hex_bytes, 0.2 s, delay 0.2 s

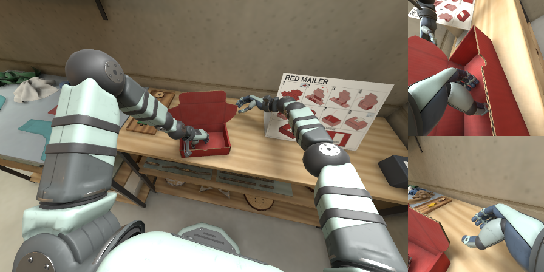R 170 491 541, -82 57 -7, -9 -1 100, 35, tips 13 15 104, 18 63 105, 4 64 105, -10 64 102. L -19 598 401, -5 99 10, -86 1 -50, 49, tips 13 -8 104, 18 -70 105, 3 -71 105, -11 -71 102. Base. Head 14 53. Camera 1393, 0 80 60, 100 0 0

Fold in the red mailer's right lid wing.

88A7B48B18298048058EE8008008008008008008008008008008008007FB80580082D80C7E851D800800800800800800800800800800800800800800800800800
